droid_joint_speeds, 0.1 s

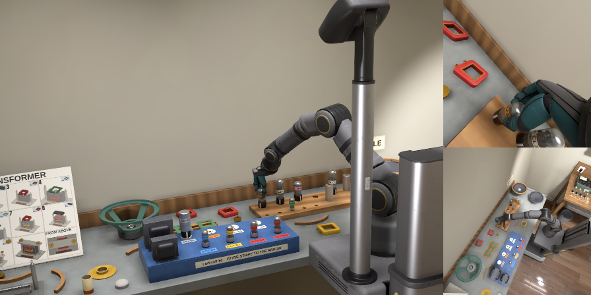R joints -25 37 -8 89 -17 19 31, 596 166 76, 0 0 -100, 100 5 0, 26, tips 13 18 105, 18 56 106, 4 57 106. Torso joints 530. Base. Camera -1118 843 793, 92 -29 -28, -31 -95 -5

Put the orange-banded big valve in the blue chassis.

[0.00, -0.04, 0.01, 0.02, 0.00, 0.02, -0.01, 0.88, 0.000, -0.043, 0.001, 0.000, -0.022, 0.001, 0.000, 0.038, 0.001, 0.000, 0.000, 0.000, 0.00]
